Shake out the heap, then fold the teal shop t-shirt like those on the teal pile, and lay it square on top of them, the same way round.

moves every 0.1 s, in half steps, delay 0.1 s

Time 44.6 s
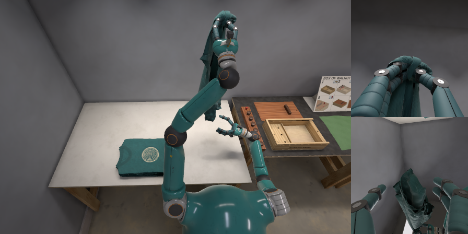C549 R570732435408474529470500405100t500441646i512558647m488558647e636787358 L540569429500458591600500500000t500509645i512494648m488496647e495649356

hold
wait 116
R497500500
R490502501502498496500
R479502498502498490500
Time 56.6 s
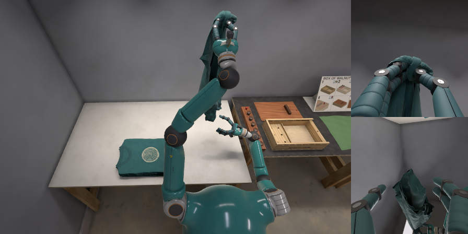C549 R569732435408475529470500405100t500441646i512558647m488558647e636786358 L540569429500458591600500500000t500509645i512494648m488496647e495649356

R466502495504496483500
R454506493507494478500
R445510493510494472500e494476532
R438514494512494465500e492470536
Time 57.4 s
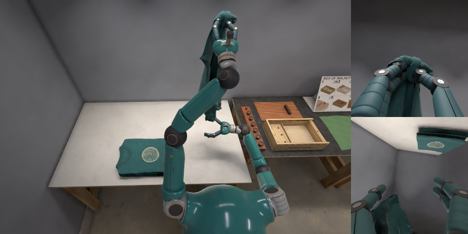C549 R545738433404517522484528405100t500441646i512558647m488558647e635773373 L540569429500458591600500500000t500509645i512494648m488496647e495650356

R457524512526508442500 L499498499
R469522522530512441500
R481514533534518439500
R498506540534526442500e494418541
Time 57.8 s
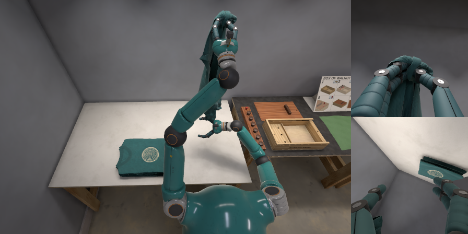C549 R538743438422550537494552415100t500441646i512558647m488558647e633757383 L540569429500458591600500500000t500509645i512494648m488496647e495649356

R512500540531536451500e500420533
R522496534524546467500e504432523
R526494523518550487500e506450513
R524496511514548504500e508466506
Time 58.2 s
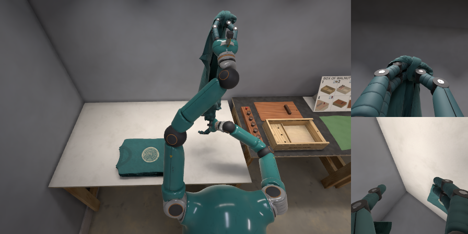C549 R543743446452558566485569429100t500441646i512558647m488558647e634743389 L540569429500458591600500500000t500509645i512494648m488496647e494649356

R520496501511544515500e510474505
R519496497512540522500e510480502
R517494492511538527500e511480501
R515490489513534532500e511480501
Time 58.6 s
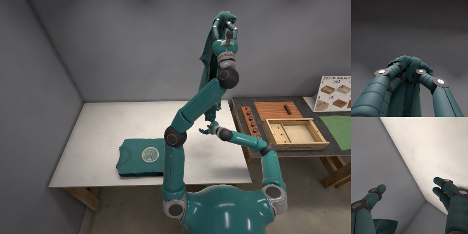C549 R547742446467545583456570444100t500441646i512558647m488558647e636738389 L540569429500457590600500500000t500509645i512494648m488496647e495649356

R514490485515528535500e510482499
R512486484517524536500e510484499
R512482481516520539500e510482499
R510484478515516540500e513484499
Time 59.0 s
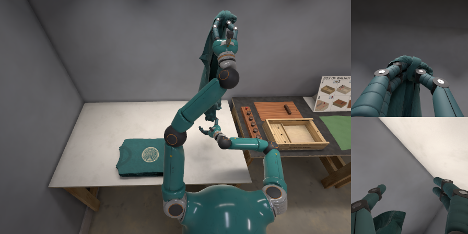C549 R550738442474527593429560462100t500441646i512558647m488558647e638734389 L540569429500458591600500500000t500509645i512494648m488496647e495649356

R510482475515512543500e511484498
R508482474513508542500e511486498
R508486474512504540500e511486498
R506486473511500539500e509486498
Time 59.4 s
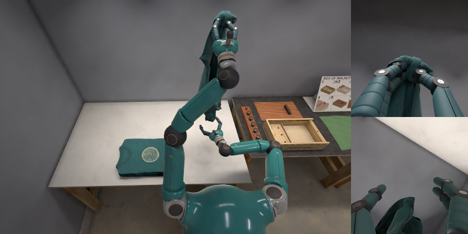C549 R552734436474510596412538472100t500441646i512558647m488558647e641731388 L540569429500458591600500500000t500509645i512494648m488496647e495649356

R506484473511498536500e509488498
R506486473510498534500e509490498
R504490475507496532500e506492497
R504490478506496527500e506492497
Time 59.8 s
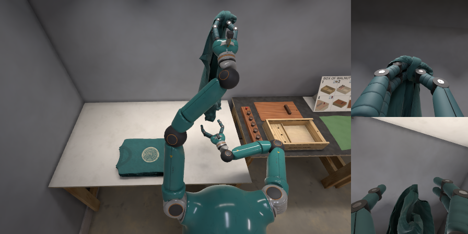C549 R553731431471496596405516472100t500441646i512558647m488558647e643729388 L540569429500457590600500500000t500509645i512494648m488496647e495649356

R505492482504496523500e506494497
R504490483503496519500e504492499
R502494487503496516500e503494500
R502496490502496511500e504496499
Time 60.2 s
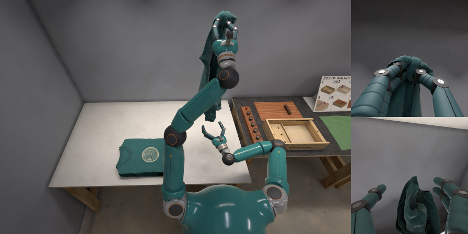C549 R553729427470489595405503470100t500441646i512558647m488558647e643727388 L540569429500458591600500500000t500509645i512494648m488496647e494649356

R500498494500498506500
R500498497500500503500
R500500500
hold
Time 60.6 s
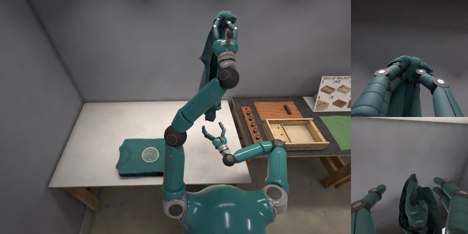C549 R554729426469488594405500469100t500441646i512558647m488558647e644728388 L540569429500458591600500500000t500509645i512494648m488496647e495649356

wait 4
R497498506t500502500i500498500m500498500
R491494514t500511500i500490500m500490500
R485488522503502500500t500512500i500489500m500489500
R480484529504504502500i500489500m500489500
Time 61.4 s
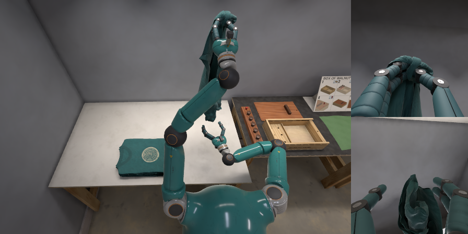C549 R552728428470487594405500469089t500447646i512552647m488552647e642727388 L540569429500458591600500500000t500509645i512494648m488496647e495649356

R480484532504504502500t500505500i500489500m500489500
R478484533503504500500t500504500i500489500m500489500
R481484533503504500500t500505500i500488500m500488500e477488510
R481484530504502502500t500507500i500495500m500495500e480488507
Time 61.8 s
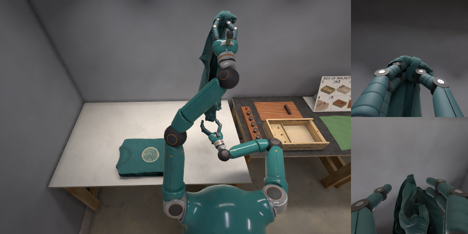C549 R548724435473485595404500472068t500454646i512539647m488539647e637726391 L540569429500458591600500500000t500509645i512494648m488496647e495649356

R485488522t500508500i500495500m500495500
R489492515501502501500t500502499
R495498507500502500500t500513498i500487498m500487498
Rt500502500i500499500m500499500
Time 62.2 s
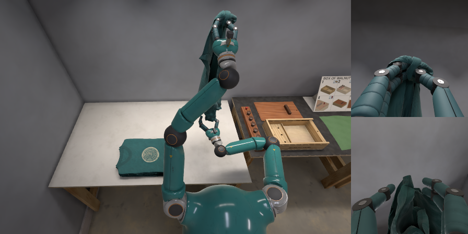C549 R545722440474483595403500474055t500461645i512533647m488533647e634725391 L540569429500458591600500500000t500509645i512494648m488496647e494649356

Rt500513498i500492498m500492498
Rt500499501i500505501m500505501
hold
hold
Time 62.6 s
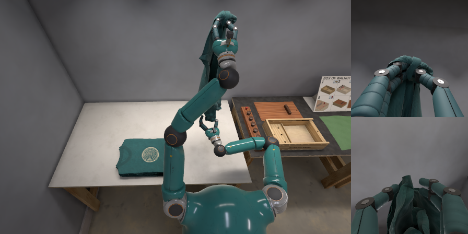C549 R545722440474483595403500474043t500469645i512529646m488529646e634725391 L540569429500458591600500500000t500509645i512494648m488496647e494649356

Rt500498500
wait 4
Rt500504500i500495500m500495500
Rt500505500i500494500m500494500
Rt500505500
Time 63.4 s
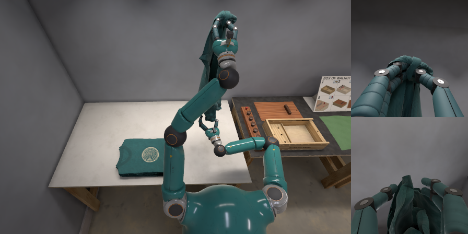C549 R545722440474483595403500474046t500468645i512531647m488531647e634725391 L540569429500458591600500500000t500509645i512494648m488496647e494649356

Rt500505500i500494500m500494500
Rt500505500i500494500m500494500
Rt500505500i500494500m500494500
Rt500505500i500494500m500494500
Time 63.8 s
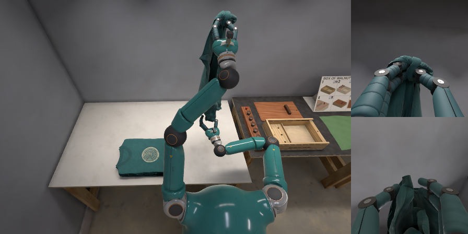C549 R545722440474483595403500474033t500474645i512524647m488524647e634725391 L540569429500458591600500500000t500509645i512494648m488496647e494649356

Rt500505500i500494500m500494500
Rt500505500i500494500m500494500
Rt500505500i500494500m500494500
Rt500505500i500494499m500494499
